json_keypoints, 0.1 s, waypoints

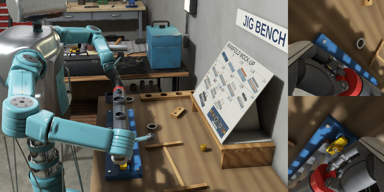R 388 -411 139, 2 100 -7, -17 -6 -98, 4, tips 14 35 124, 24 57 126, 4 51 125. L 388 21 137, 1 -100 -1, -34 -1 94, 5, tips 18 -34 124, 23 -58 125, 4 -52 125. Base. Camera 386 -1276 713, 8 90 -43, 100 -10 -1
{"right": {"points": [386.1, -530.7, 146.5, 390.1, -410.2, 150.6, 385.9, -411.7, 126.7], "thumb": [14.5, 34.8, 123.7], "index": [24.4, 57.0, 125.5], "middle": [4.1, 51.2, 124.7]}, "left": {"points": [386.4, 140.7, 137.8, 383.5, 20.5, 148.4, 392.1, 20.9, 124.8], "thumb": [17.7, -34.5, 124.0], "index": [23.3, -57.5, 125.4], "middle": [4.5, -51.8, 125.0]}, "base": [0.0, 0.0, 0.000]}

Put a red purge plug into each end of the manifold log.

{"right": {"points": [386.2, -523.2, 146.2, 389.8, -402.9, 148.9, 386.5, -404.0, 129.2], "thumb": [19.7, 51.8, 117.2], "index": [19.4, 38.0, 117.5], "middle": [4.2, 49.2, 123.8]}, "left": {"points": [387.2, 133.1, 137.7, 384.6, 13.1, 146.9, 391.5, 13.1, 128.1], "thumb": [21.3, -53.7, 116.9], "index": [20.2, -40.1, 117.6], "middle": [4.6, -50.4, 124.6]}, "base": [0.0, -0.1, 0.000]}
